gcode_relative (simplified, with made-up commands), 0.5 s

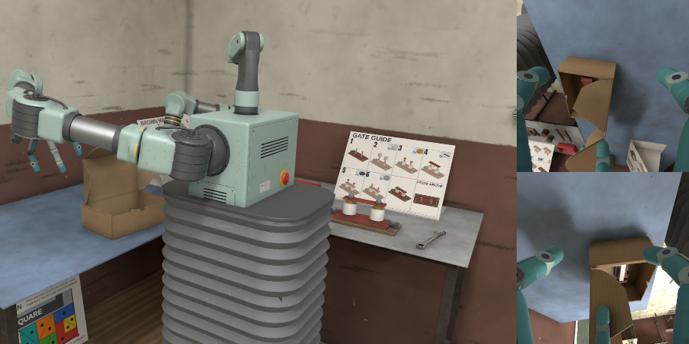R 497 -214 159, -1 38 -93, -74 62 26, 100, tips 0 -58 147, 50 29 147, -51 29 146. L 564 157 225, -20 -26 -94, 86 42 -30, 130, tips 0 73 146, 63 -36 147, -63 -36 147. Base. Camera -613 1065 590, 47 -85 -25, -87 -50 6

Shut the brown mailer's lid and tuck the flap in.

T1 G91 G1 X0.2 Y-0.9 Z-0.3 A0.0 B0.0 C0.0 S100.2
T2 G91 G1 X10.2 Y-83.3 Z-51.7 A-12.8 B-2.7 C-12.6 S129.7
